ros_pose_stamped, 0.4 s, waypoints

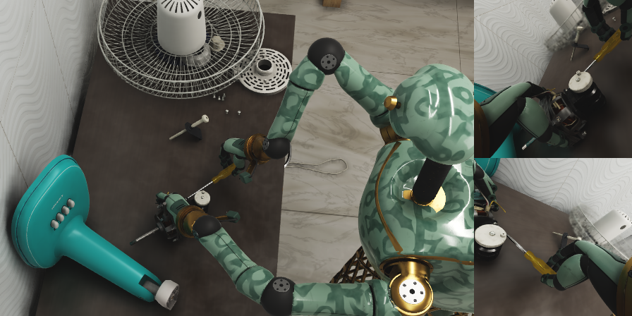R 424 -168 52, 9 12 -99, 72 -69 -2, 10, tips 13 26 104, 19 49 106, 3 50 105. L 532 -36 49, 13 -11 -99, -68 72 -17, 71, tips 4 1 103, 19 -84 106, 3 -81 105. Camera 373 714 1615, 2 -50 -86, -100 -9 3
right_pose: {position: {x: 0.4238, y: -0.1679, z: 0.0525}, orientation: {x: -0.917, y: -0.392, z: -0.064, w: 0.041}}
right_gripper: {position: 0.0104}
right_thumb: {thumb_x: 0.0127, thumb_y: 0.0265, thumb_z: 0.1045}
right_index: {index_x: 0.0186, index_y: 0.0494, index_z: 0.1057}
right_middle: {middle_x: 0.0031, middle_y: 0.0496, middle_z: 0.1052}
left_pose: {position: {x: 0.5316, y: -0.0358, z: 0.0485}, orientation: {x: -0.370, y: 0.925, z: -0.075, w: 0.042}}
left_gripper: {position: 0.0706}
left_thumb: {thumb_x: 0.0035, thumb_y: 0.0005, thumb_z: 0.1035}
left_index: {index_x: 0.0185, index_y: -0.0845, index_z: 0.1056}
left_middle: {middle_x: 0.0034, middle_y: -0.0809, middle_z: 0.1052}

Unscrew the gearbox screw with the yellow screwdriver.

right_pose: {position: {x: 0.4223, y: -0.1685, z: 0.0522}, orientation: {x: -0.912, y: -0.391, z: -0.046, w: 0.110}}
right_gripper: {position: 0.0005}
right_thumb: {thumb_x: 0.0154, thumb_y: 0.0435, thumb_z: 0.0984}
right_index: {index_x: 0.0167, index_y: 0.0366, index_z: 0.1010}
right_middle: {middle_x: 0.0029, middle_y: 0.0462, middle_z: 0.1036}
left_pose: {position: {x: 0.5308, y: -0.0364, z: 0.0441}, orientation: {x: -0.367, y: 0.926, z: -0.077, w: 0.042}}
left_gripper: {position: 0.0559}
left_thumb: {thumb_x: 0.0146, thumb_y: -0.0473, thumb_z: 0.0936}
left_index: {index_x: 0.0170, index_y: -0.0536, index_z: 0.1075}
left_middle: {middle_x: 0.0035, middle_y: -0.0637, middle_z: 0.1038}
